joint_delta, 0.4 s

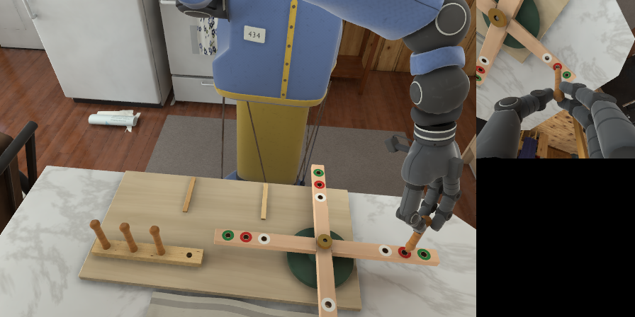R joints 126 -8 -109 92 -54 18 63, 697 362 202, 23 22 -95, -69 72 0, 6, tips 0 -14 175, 15 15 177, -15 14 177. Torso joints 649. Base. Camera 1133 89 764, -68 -13 -72, -19 98 0

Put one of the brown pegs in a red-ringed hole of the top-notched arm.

R498501500502501497501494t500521490i500480492m500483492 B500500500
